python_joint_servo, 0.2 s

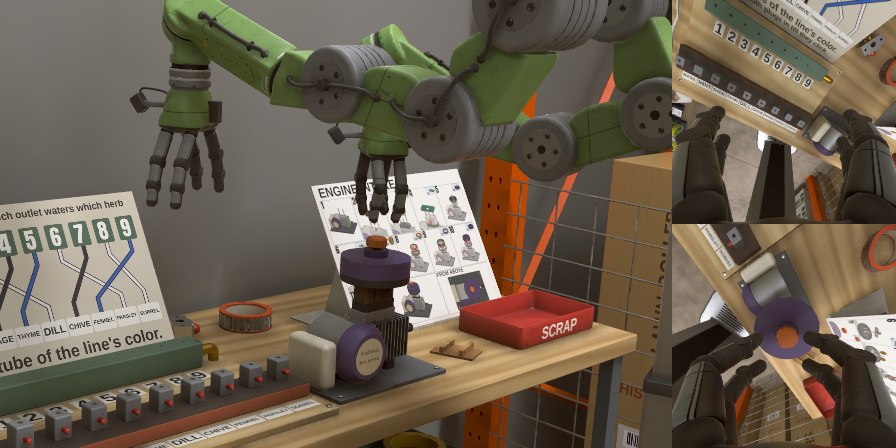R joints 6 -29 84 63 105 165 148, 443 -231 277, 0 0 -100, 66 -75 0, 43, tips 18 -30 146, 18 30 146, -18 30 146, -18 -30 146. L joints -15 34 52 24 126 140 -121, 626 53 327, 0 0 -100, 14 -99 0, 126, tips 18 74 147, 18 -74 147, -18 -74 147, -18 74 147. Torso joints 844. Base. Camera -264 1408 635, 42 -88 -21, -90 -44 5
right.servo_j([0.101, -0.504, 1.466, 1.102, 1.829, 2.879, 2.580])
right.gripper.move(0.043)
right.move_thumb(0.018, -0.030, 0.146)
right.move_index(0.018, 0.030, 0.146)
right.move_middle(-0.018, 0.030, 0.146)
right.move_ring(-0.018, -0.030, 0.146)
left.servo_j([-0.265, 0.589, 0.907, 0.412, 2.193, 2.448, -2.109])
left.gripper.move(0.126)
left.move_thumb(0.018, 0.074, 0.147)
left.move_index(0.018, -0.074, 0.147)
left.move_middle(-0.018, -0.074, 0.147)
left.move_ring(-0.018, 0.074, 0.147)
torso.move(0.844)
base.move(0.000, 0.000, 0.000)

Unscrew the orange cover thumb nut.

right.servo_j([0.100, -0.501, 1.447, 1.117, 1.834, 2.874, 2.587])
right.gripper.move(0.044)
